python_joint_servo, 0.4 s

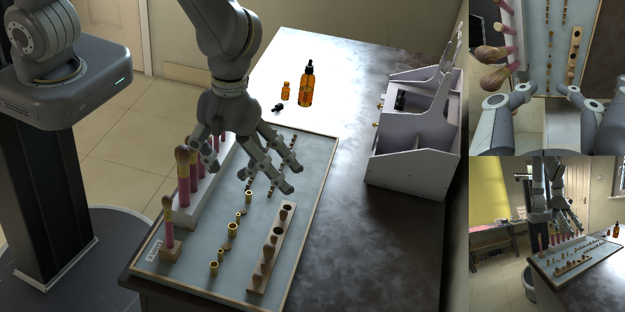R joints -1 16 -6 116 -11 54 -31, 527 -30 203, 3 1 -100, 98 17 3, 35, tips 0 -30 176, 30 124 157, 0 28 178, -30 122 159. Torso joints 718. Base. Camera 893 -697 865, -36 68 -64, 87 49 3
arm.servo_j([-0.024, 0.279, -0.107, 2.032, -0.196, 0.942, -0.537])
arm.gripper.move(0.035)
arm.move_thumb(0.000, -0.030, 0.176)
arm.move_index(0.030, 0.124, 0.157)
arm.move_middle(0.000, 0.028, 0.178)
arm.move_ring(-0.030, 0.122, 0.159)
torso.move(0.718)
base.move(0.000, 0.000, 0.000)

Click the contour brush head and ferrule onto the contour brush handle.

arm.servo_j([0.009, 0.559, -0.089, 1.833, -0.132, 0.834, -0.540])
arm.move_index(0.030, 0.123, 0.158)
arm.move_middle(0.000, 0.027, 0.178)
arm.move_ring(-0.030, 0.125, 0.157)
